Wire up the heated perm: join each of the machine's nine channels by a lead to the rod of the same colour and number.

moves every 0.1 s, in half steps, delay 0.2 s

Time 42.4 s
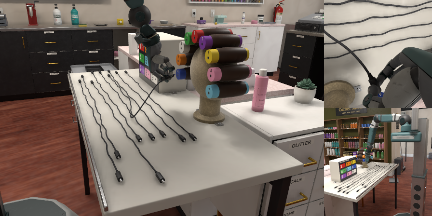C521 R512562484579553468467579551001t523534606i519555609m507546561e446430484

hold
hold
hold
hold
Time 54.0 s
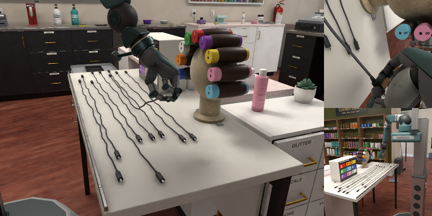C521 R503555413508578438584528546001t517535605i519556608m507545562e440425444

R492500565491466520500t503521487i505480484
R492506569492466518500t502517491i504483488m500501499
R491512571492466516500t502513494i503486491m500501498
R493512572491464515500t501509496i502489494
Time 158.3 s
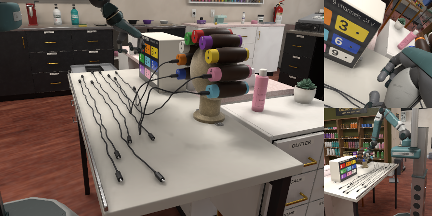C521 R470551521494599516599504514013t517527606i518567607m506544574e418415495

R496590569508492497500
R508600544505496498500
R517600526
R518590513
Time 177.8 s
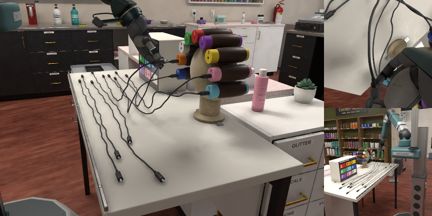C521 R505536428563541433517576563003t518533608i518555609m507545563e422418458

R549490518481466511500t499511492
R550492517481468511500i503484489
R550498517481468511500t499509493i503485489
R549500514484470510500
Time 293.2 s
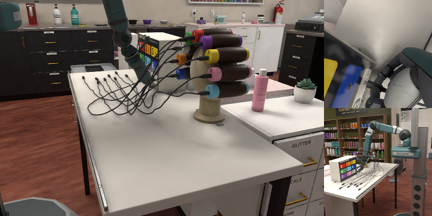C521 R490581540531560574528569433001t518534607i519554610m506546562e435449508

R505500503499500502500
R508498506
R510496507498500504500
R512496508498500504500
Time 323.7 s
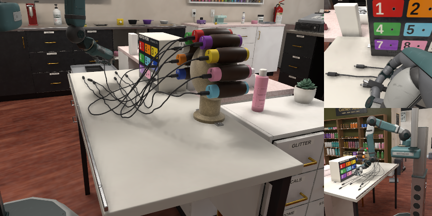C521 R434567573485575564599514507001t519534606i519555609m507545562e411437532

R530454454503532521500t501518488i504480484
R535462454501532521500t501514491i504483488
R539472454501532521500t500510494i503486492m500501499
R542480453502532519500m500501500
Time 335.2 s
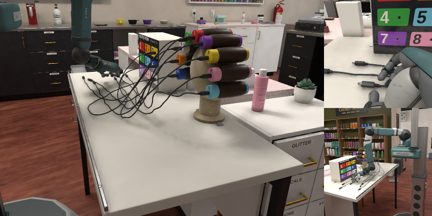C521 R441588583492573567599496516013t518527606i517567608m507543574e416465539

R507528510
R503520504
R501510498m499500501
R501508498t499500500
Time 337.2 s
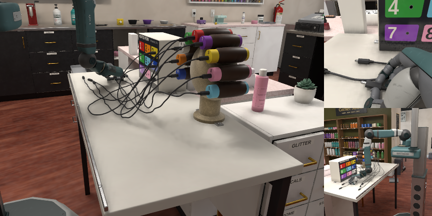C521 R443594587492573567599496517001t519534605i519555606m506543571e416471540

R496502498m500500497
R498498499t502523485i505477484m500500497
R497488501t502523484m500500497
R497478501i505476483m500500497
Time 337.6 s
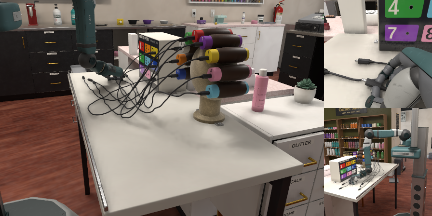C521 R443593587492573567599496517000t519535606i519556607m506543567e416470540

R498468499t502521486i505478485m500500497
R500462500t501517489i504481488m500500497
R500464500t500513492i503485491m500500497
R500470500t500512493i502487492m500501498
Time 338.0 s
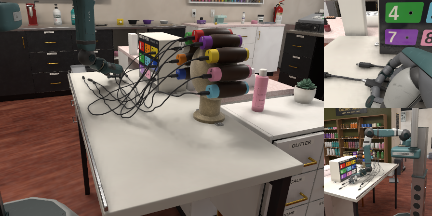C521 R443589587491573567599496517000t519534607i519555608m506543564e415465539

R500480500m500502499
hold
hold
hold
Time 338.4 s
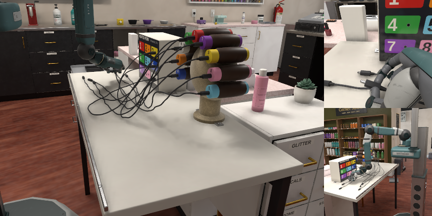C521 R443583587491573567599496517001t518534607i521555608m506545562e415460539

hold
R498490499502504505500
R496480498503508512500
R498472495501512521500
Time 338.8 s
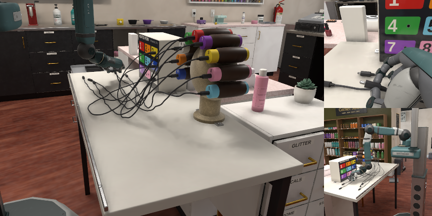C521 R443583587491573568599497516001t517534607i521555608m506545562e415460539

R502470490502518525500t503512492i500487492m500500501
R508474482502522528500
R513484477503526530500
R518496471502528528500
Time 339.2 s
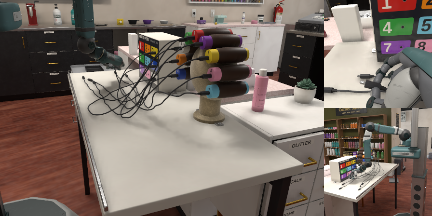C521 R443578586488570570599511506001t518534607i520555608m506545562e414451536

R524502467502528528500
R526506464502530525500
R525506465503530526500
R525506465502530525500
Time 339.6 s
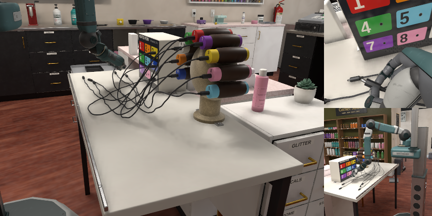C521 R447577580488566574594531487001t520534606i519555608m506545563e417448533

R527506466502532525500
R530506465502532523500
R528506464502532523500
R527506466502532523500
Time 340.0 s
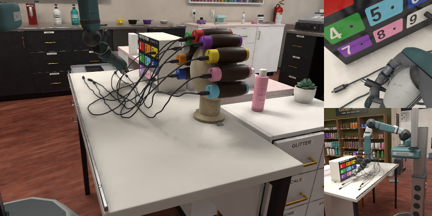C521 R452578573494563578582547469001t520534606i519555608m506545563e420446529

R529504467501532522500
R530504470501532521500
R530504468501534521500
R528504469501534521500
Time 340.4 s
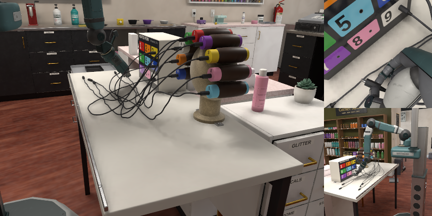C521 R458579567502561579565560453001t520534606i519555608m506545563e422445525

R531504471501534521500
R536504475500532520500t500512494
R542506480499530517500
R551506491500524513500
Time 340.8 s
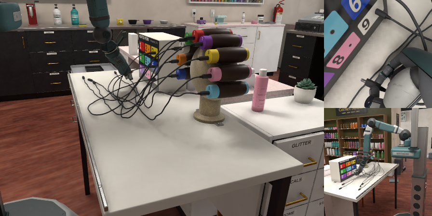C521 R464580561512560579542569441001t520534606i519555608m506545563e425444522

R553508500500518509500t500513493i503486492
R546506506500512504500t500512494i503487493
R533504509i503487492
R518502504
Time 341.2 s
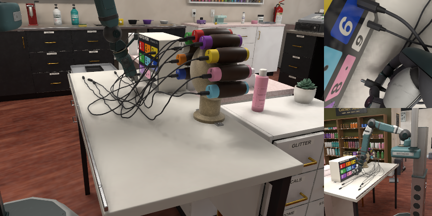C521 R474581560519562576526572435001t519534607i519555608m506545563e428447520

hold
hold
hold
R504498500500502500500
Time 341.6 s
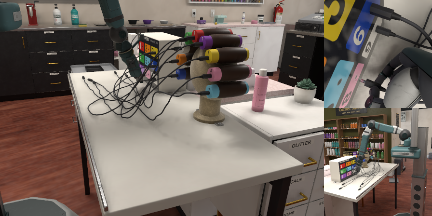C521 R477582560520562576525572435001t519534607i519555609m506545563e428448520

R506496501502504501500
R508496502
R508498502
R510500502
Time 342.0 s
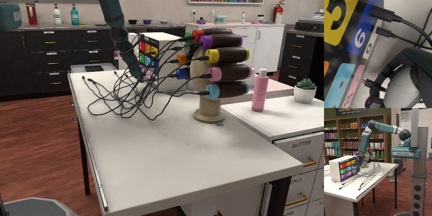C521 R479581561521561576524572435001t519534607i519555609m506545563e428448520

R510500502501502498500
R509500504506506496500
R509500504510508493500
R509500504507506494500t501514492i503484490
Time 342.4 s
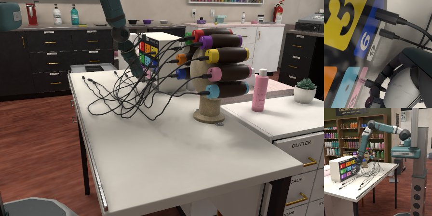C521 R480581561523560577523573436001t519534607i519555609m506545563e429449520

Rt502517490i504482488
Rt502519489i504480486
Rt503521486i505478483
Rt504525483i506476480
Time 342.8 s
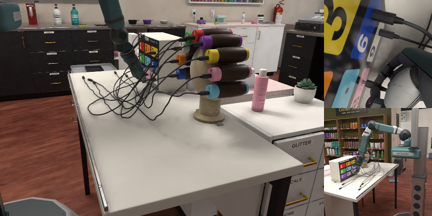C521 R481581561527557578523574437001t518534607i519555609m506545563e429450520

R505498504498502504500
R505496504497502507500
R505496504496502509500
R505496504494502508500
R506498505
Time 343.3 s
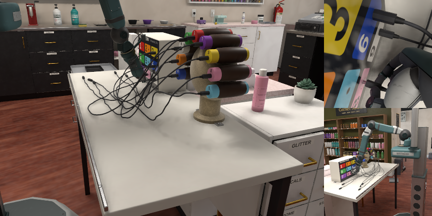C521 R481581561525560576520574435001t518534607i519555608m506545563e428449520

R509500504499500502500
R509500504
R511500505
hold
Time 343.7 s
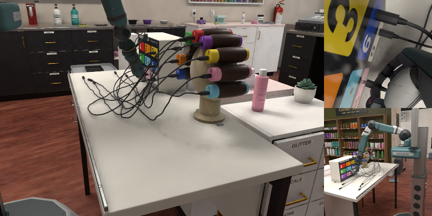C521 R481581561524562575518573434001t518534607i519555608m506545563e428449520

hold
R506498505
R505498504
R502498505
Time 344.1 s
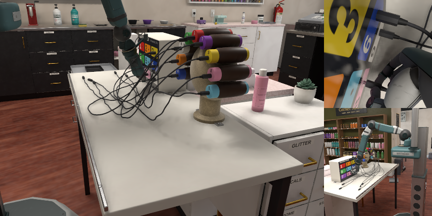C521 R481581561524562575518573434001t518534607i519555608m506545563e429449520

hold
hold
hold
R509498504
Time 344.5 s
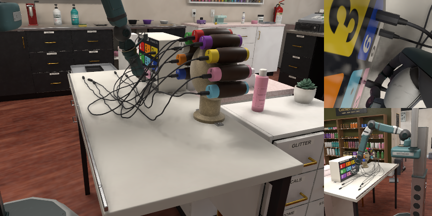C521 R481581562524561575517573434001t518534607i519555608m506545563e428449520

R514498507
R520498509
R524498511
R521498512
R515498509
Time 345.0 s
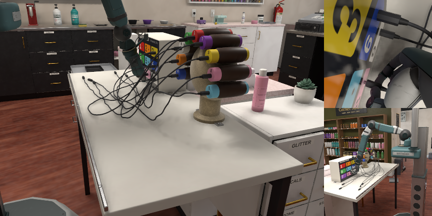C521 R482581562524562575517573434001t518535606i519555608m506545563e429450520

hold
hold
R506498505
R502500501t503519489i505480487
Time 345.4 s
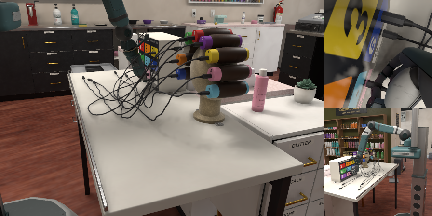C521 R482581562524562575517573434001t517535606i519555608m506545563e429450520

Rt501507496i502492496
Rt500499500i500501500
Rt500497500i500503500
Rt500495500i499505499
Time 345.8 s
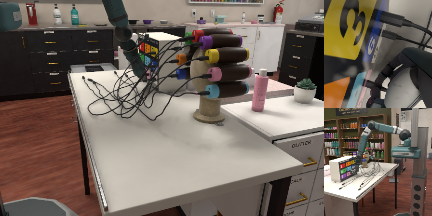C521 R482581562524561575518573434002t517534607i519556609m506545563e429450520

Rt500491501i498510499m500499505
Rt500493500m500498507
Rt500500499i499504499m500498507
R498498499m500500506
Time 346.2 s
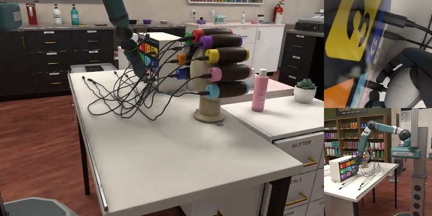C521 R483581562524561575518573434015t517525607i517566608m506544568e429450520

R499494493i500499500m500500505
R500488487500502500500
R496480480
R490470475500502500500
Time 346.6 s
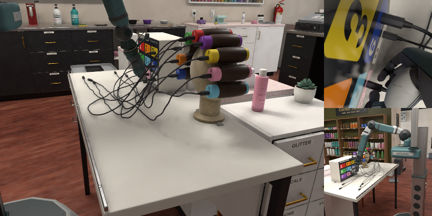C521 R482580561524562575517573434011t517528606i517566608m506543573e429448519

R471458469500502500500
R451444464500500500500
R442430464500492496500
R443422471498482490500t500498500i500501500
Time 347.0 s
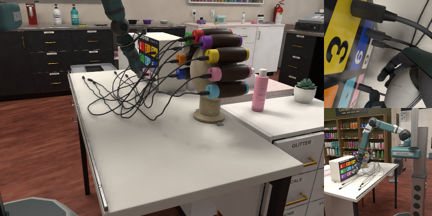C521 R477572555525561575517573434011t517529606i517566608m506543574e426438516

R458420480497474483500
R472422489496470480500
R480426495495468478500
R480432500495468478500
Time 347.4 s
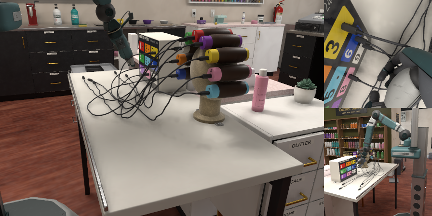C521 R467553550518560578538568438013t517527606i517567608m506543574e418423510

R481446507495468478500
R483462517495466478500
R484482525492466479500
R484498534494466480500
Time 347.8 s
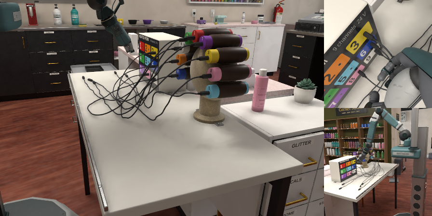C521 R463544552510562578562558447013t517527606i517567608m506543574e411415507

R484510543494468480500
R484520548494468480500
R483528551494466480500
R484532552495468478500
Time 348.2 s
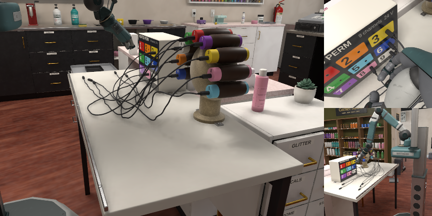C521 R460545559502564577578547459013t517527606i517567608m506543574e411417511

R483532554495468478500
R483532554495468478500
R483530554493468477500
R483532554493468477500
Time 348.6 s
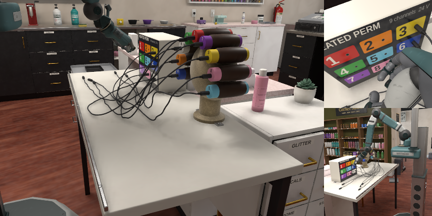C521 R457553571494569572593530480013t517527606i517567608m506543574e413425519

R483532554494470475500
R483534554496470476500
R483540554494470475500
R483550554494472475500
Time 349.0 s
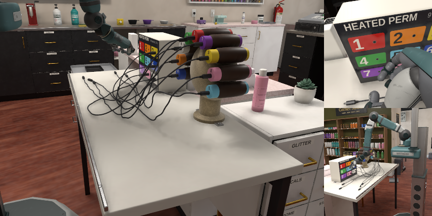C521 R454559580491573568599515498013t517527606i517567608m506543574e414434527

R484568548495474478500
R487582538498480481500
R491584524500488487500
R497574512501494494500
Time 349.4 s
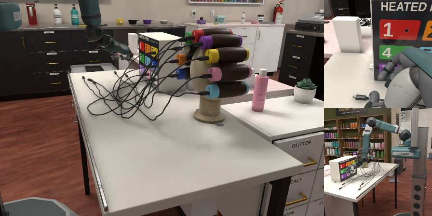C521 R451575591491577563599498517013t517527606i517567608m506543574e415448535

R498556504
R500540500
R500522500500500500500
hold
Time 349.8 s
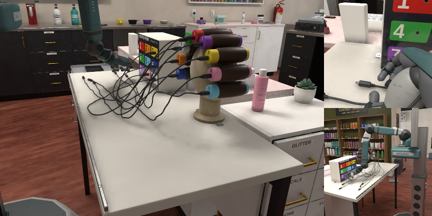C521 R450585592491577563598496518013t517527606i517567608m506543574e416461538

hold
hold
hold
R507504512503500499500
R513508524504502500500
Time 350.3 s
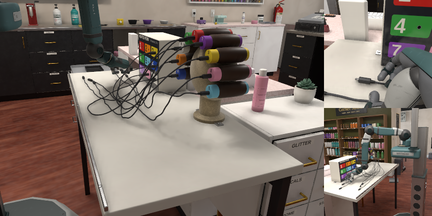C521 R450586592491577563598496518013t517527606i517567608m506543574e416462538

R518514537506502501500
R522516543508502502500
R518526537506502501500
R511530523504502500500
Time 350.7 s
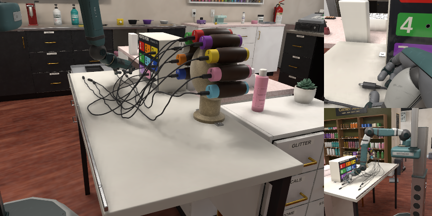C521 R454589599491575566598496517013t517527606i517567608m506543574e416468539

R507528508
R504520502
R501512498
Rt500505500i501495500
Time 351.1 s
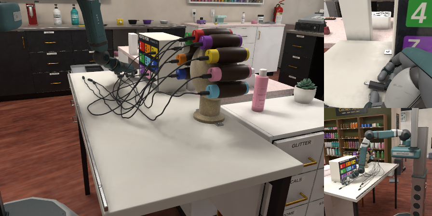C521 R455593602492573568598496517014t518526606i517567608m506543573e416474540

hold
R500508500500500500500t499505500i500495500
Ri500495500
R504508500i500495500
